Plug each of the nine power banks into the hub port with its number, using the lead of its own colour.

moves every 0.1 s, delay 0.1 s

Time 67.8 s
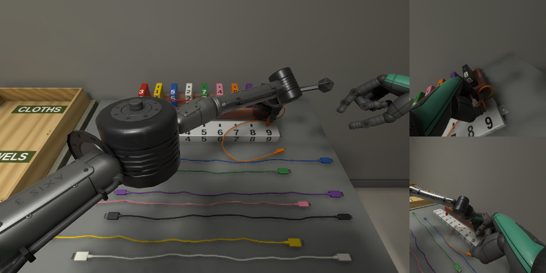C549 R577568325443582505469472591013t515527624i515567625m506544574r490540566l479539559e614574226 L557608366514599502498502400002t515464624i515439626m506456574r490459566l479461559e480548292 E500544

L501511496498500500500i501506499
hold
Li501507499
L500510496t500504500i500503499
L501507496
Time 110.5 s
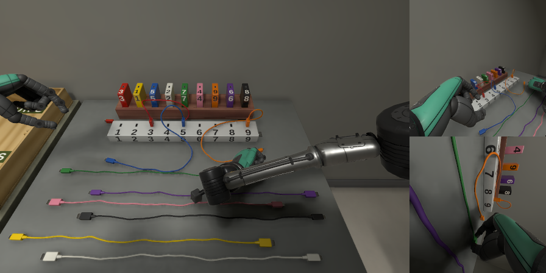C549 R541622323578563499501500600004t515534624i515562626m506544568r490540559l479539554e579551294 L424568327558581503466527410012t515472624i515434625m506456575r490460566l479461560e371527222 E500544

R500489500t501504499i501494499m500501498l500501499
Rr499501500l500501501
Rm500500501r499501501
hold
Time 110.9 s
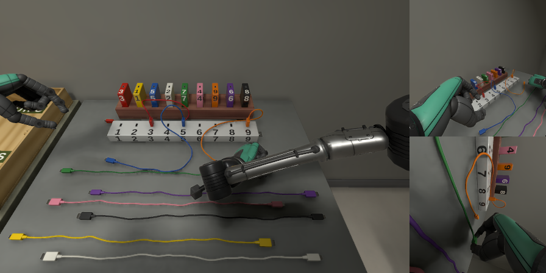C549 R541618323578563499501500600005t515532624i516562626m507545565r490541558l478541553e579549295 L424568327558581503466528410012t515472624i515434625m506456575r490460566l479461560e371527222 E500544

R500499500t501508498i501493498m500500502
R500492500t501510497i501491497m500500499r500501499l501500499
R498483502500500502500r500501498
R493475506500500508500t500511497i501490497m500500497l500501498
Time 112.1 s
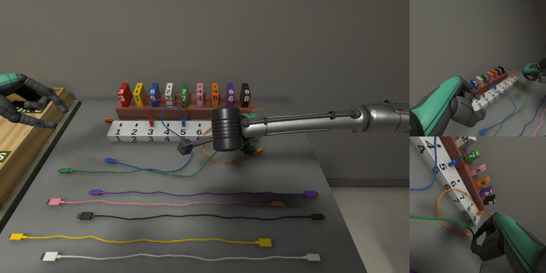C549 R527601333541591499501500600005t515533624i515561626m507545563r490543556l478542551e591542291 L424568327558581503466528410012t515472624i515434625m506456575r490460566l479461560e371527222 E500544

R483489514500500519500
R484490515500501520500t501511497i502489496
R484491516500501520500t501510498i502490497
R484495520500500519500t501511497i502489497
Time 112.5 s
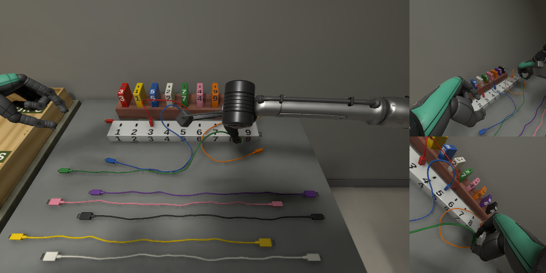C549 R520598339518598500501500600005t515533624i515561626m507545563r490543556l478542551e593542289 L424568327558581503466528410012t515472624i515434625m506456575r490460566l479461560e371527222 E500544

R484500524501500519500t501513496i502487496e504505496
R485508531501500519500t502515495i502485495
R486516536500500518500t502517494i502483494
R489522539500500515500t502518494i503481493
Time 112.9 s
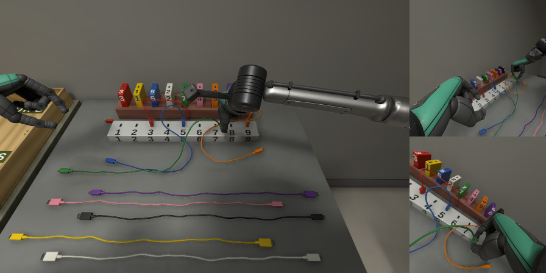C549 R512598351488599500501500600004t515534624i516561626m507545563r490543556l478542551e594547288 L424568327558581503466528410012t515472624i515434625m506456575r490460566l479461560e371527222 E500544

R491522539501500512500t503520493i504479492
R495517531501501508500
R498511521
R500505511501500501500
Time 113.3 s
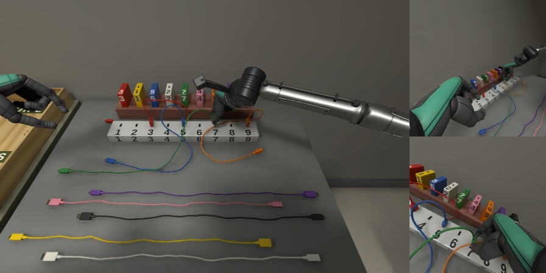C549 R508605364474597500502500600004t515534624i517561626m507545563r490543556l478542551e590551289 L424568327558581503466527410012t515472624i515434625m506456575r490460566l479461560e371527222 E500544

R500502504t502517494i501482493l500500499
R500501501t502511497i500488496r500501499
Rt502509497i501490497
R500500500
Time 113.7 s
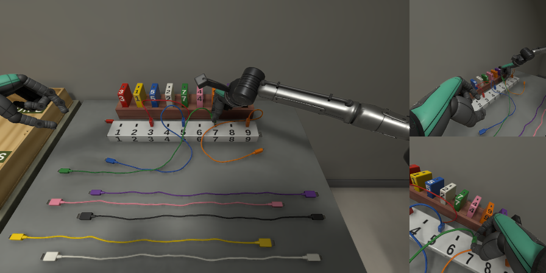C549 R508607367473596501502500600005t515533624i515561626m507545563r490543556l478542551e589552289 L424568327558581503466528410012t515472624i515434625m506456575r490460566l479461560e371527222 E500544

hold
Ri501490497
hold
R500500500
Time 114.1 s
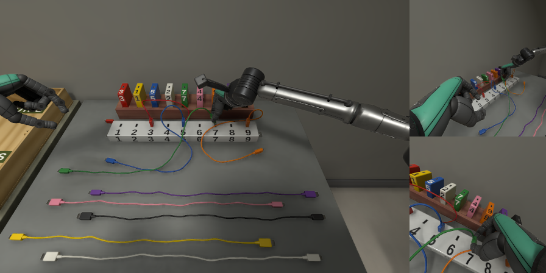C549 R508607367473596501502500600005t516533624i516561626m507545563r490544556l478542550e589552289 L424568327558581503466528410012t515472624i515434625m506456575r490460566l479461560e371527222 E500544

R499504499501501501500e501499500
R498507499503502501500
R498507499
R499505500
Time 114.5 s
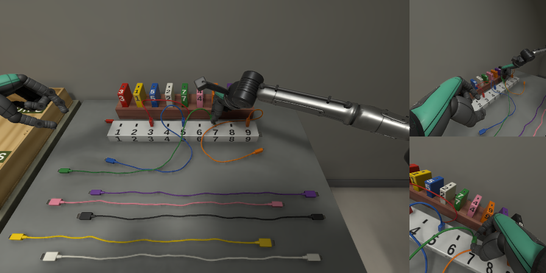C549 R508608367472596503503498600005t516533624i515561626m507545563r490544556l478542550e589552289 L424568327558581503466527410012t515472624i515434625m506456575r490460566l479461560e371527222 E500544

R501504500
R502502500
R504501500
R506501500500501500500t500511497
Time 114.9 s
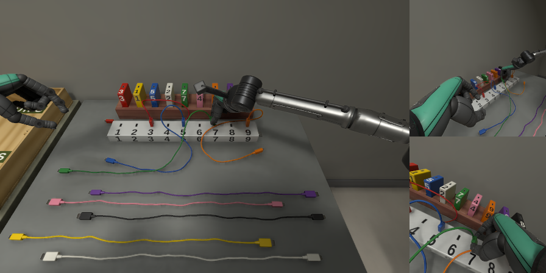C549 R508610367472596504503497600005t516533624i515561626m507545563r490544556l478542550e589553289 L424568327558581503466528410012t515472624i515434625m506456575r490460566l479461560e371527222 E500544

R506501500t500513496i502488496
R507501500499501500500t500515495i502486495
R507501500t501517495i503484495
R506501500499501500500t501518494i503482494
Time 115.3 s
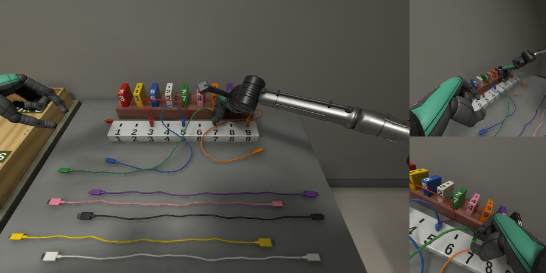C549 R510610367472596504504497600004t516533624i515561625m507545563r490544556l478542550e591553288 L424568327558581503466528410012t515472624i515434625m506456575r490460566l479461560e371527222 E500544

R504502500t501520493i503480493
R502503500
R501503500
R501504500
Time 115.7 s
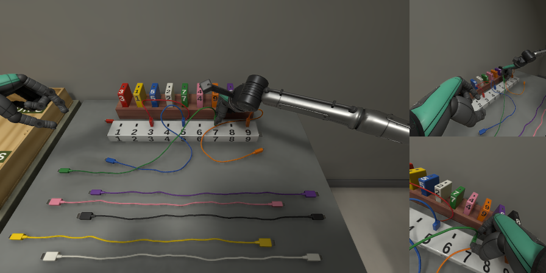C549 R511610367472596504505498600004t516534624i515561626m507545563r490544556l478542550e591553288 L424568327558581503466528410012t515472624i515434625m506456575r490460566l479461560e371527222 E500544

hold
hold
hold
R501505499499497500500t502528488i506471487r500499501l501500501
R502506499500495500500t503534484i507466482
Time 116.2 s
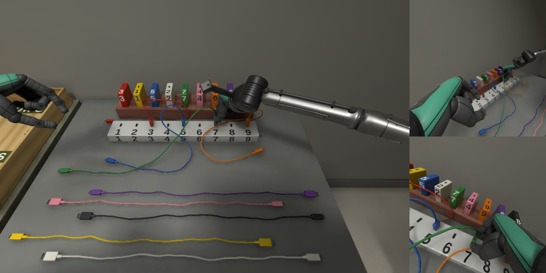C549 R511610367472596504505498600004t516534624i515561626m507545563r490544556l478542550e591553288 L424568327558581503466528410012t515472624i515434625m506456575r490460566l479461560e371527222 E500544

R502509500500495499500i507465481
R502512499499497499500t502534483r500500499
R501514499
R502515499
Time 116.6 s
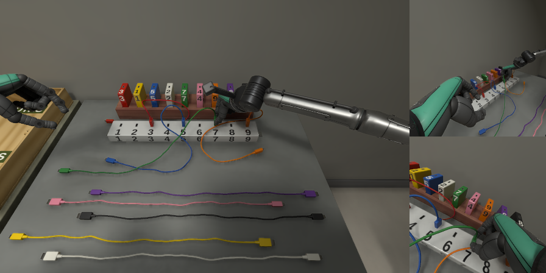C549 R511611368471596503499497600003t516535624i516561625m507545563r490543556l478542551e591553288 L424568327558581503466528410012t515472624i515434625m506456575r490460566l479461560e371527222 E500544

hold
Rt503534483
hold
R501510499
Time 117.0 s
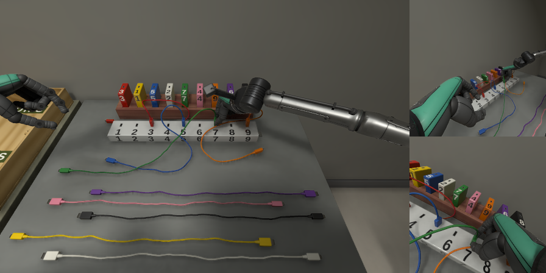C549 R511612368471596502499497600003t516535624i516561625m507545563r490543556l478542551e591554288 L424568327558581503466528410012t515472624i515434625m506456575r490460566l479461560e371527222 E500544

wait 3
R501511499
hold
R501512499
hold
hold
R500508499t501519493i503480492
R500505499t500499500i500499500
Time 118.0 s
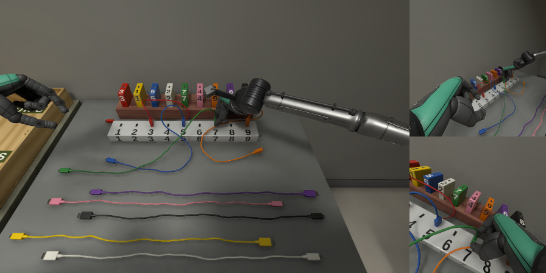C548 R511612368471596503499497600003t516535624i516561625m507545563r490543556l478542551e591554288 L424568327558581503466528410012t515472624i515434625m506456575r490460566l479461560e371527223 E500544

R500502500i500501500
R500499500t500498500i500501500
R502491500t500499500i500501500
R504481500t500498500i500502500e506489500
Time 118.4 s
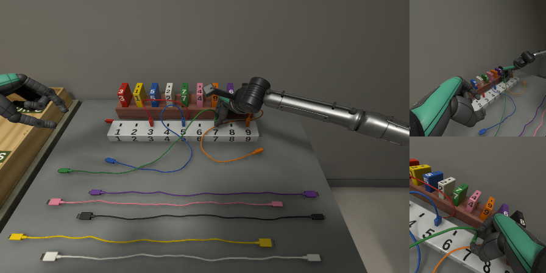C549 R511612367472596501499498600007t516532624i516564626m507545563r490543556l478542551e591554287 L424568327558581503466527410012t515472624i515434625m506456575r490460566l479461560e371527222 E500544

R507466500t500497500i500503500e510482500
R511456498500500499500t500497500i500502500m500499502r500499501l500499501e513479498
R515456487500500495500t499498500m500499505r500497503l500500503e517479494
R519464476500500490500i499499499m500498507r500498506l500499504e518480492
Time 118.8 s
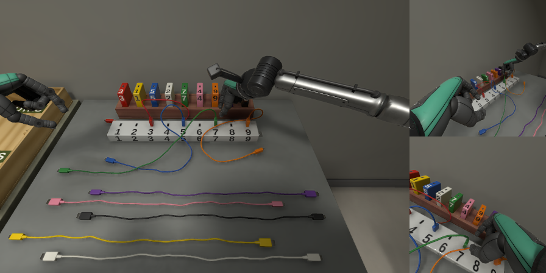C549 R516595365475597502499498600011t516529624i516566626m507544565r490541557l478541552e597545286 L424568327558581503466528410012t515472624i515434625m506456575r490460566l479461560e371527222 E500544

R520482464499500486500t499499500m500499507r500499504e517485490
R521498457499500483500r500500503l501497504e514490490
R522507457499500481500m499501503r500500502l501498503e512493491
R525511460499500480500m499500502r500500502l501499503e509496493
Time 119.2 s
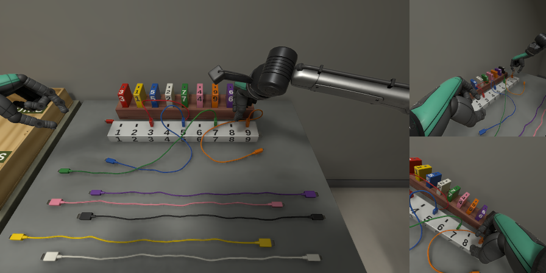C549 R524592351493600502499498600011t515528624i515565625m507543571r490540562l478539557e602541283 L424568327558581503466528410012t515472624i515434625m506456575r490460566l479461560e371528222 E500544

R527511464499500480500m500500502r500500502e509497493
R529511467500500480500m500500502r500500502l500500502e508497493
R531511469500500480500r500500502l500500501
R532512470499501480500r500500502
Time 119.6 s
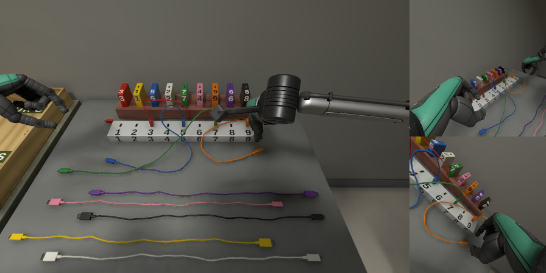C549 R538596335524597502499498600011t515528624i515565625m506543574r490540565l479539559e607539279 L424568327558581503466528410012t515472624i515434625m506456575r490460566l479461560e371527222 E500544

R532512470499501481500
R532513470499500480500
R532513470499500480500
R532513471500500480500e505502495
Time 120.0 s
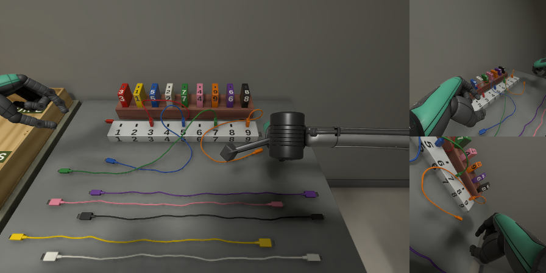C549 R552601322549587500500500600011t515528624i515565625m506543574r490540566l479539560e610541275 L424568327558581503466528410012t515472624i515434625m506456575r490460566l479461560e371527222 E500544

R532516471500501481500e503504496
R530521473500501481500
R526531476499501482500
R521537481499500485500
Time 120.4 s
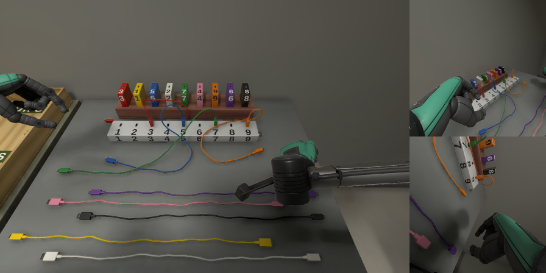C549 R565609311570571499501500600011t515528624i515565625m506543574r490540566l479539560e610544274 L424568327558581503466528410012t515472624i515434625m506456575r490460566l479461560e371527222 E500544

R513533488500500490500
R506523494500500494500
R501512498
R500505499
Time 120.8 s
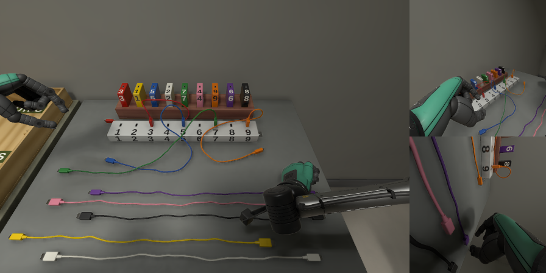C549 R569619308577563499501500600011t515528624i515565625m506543574r490540566l479539560e608549275 L424568327558581503466528410012t515472624i515434625m506456575r490460566l479461560e371527222 E500544

R500501500500500500500
hold
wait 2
R500504499e498499503
R500507499
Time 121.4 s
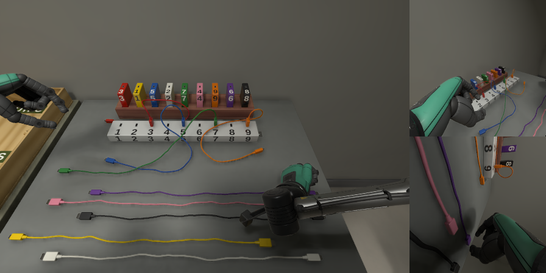C549 R569620308577563499501500600011t515528624i515565625m506543574r490540566l479539560e607550276 L424568327558581503466528410012t515472624i515434625m506456575r490460566l479461560e371527222 E500544

R500509500
R500509500
R500509499
R500508499
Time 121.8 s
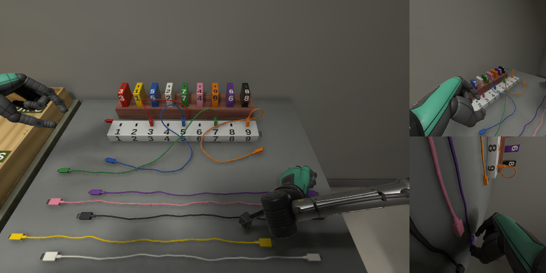C549 R569623308577563499501500600011t515528624i515565625m506543574r490540566l479539560e606551276 L424568327558581503466528410012t515472624i515434625m506456575r490460566l479461560e371527222 E500544

hold
Rt500501500
Rt501506499i501495499m500500499r500500499l500500499
Rt502512497i502489497m500500497r500500497l501500497
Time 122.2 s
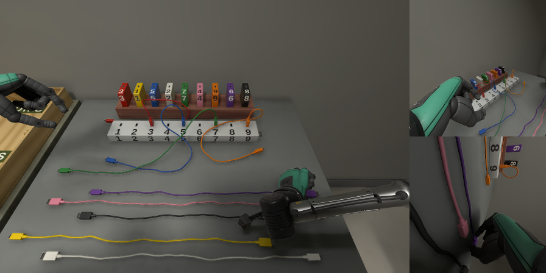C549 R569625308578563499501500600011t515528624i515565625m506543574r490540566l479539560e606552277 L424568327558581503466528410012t515472624i515434625m506456575r490460566l479461560e371527222 E500544

Rt502513496i502487496
Rt501508498i502489497m500500497r500500497
Rm500500497r500500497l501500497
Rm500500497
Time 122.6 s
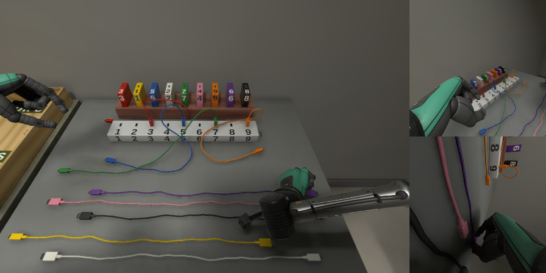C549 R569625308578563499501499600003t515535623i515564624m506543571r490540563l479539557e605552276 L424568327558581503466528410012t515472624i515434625m506456575r490460566l479461560e371527222 E500544

Rm500500497r500500497
R500496499i502489497m500500497r500500497l500500498
R500489499
R500484500t501506499i501492498m500500497r499501498l500501498
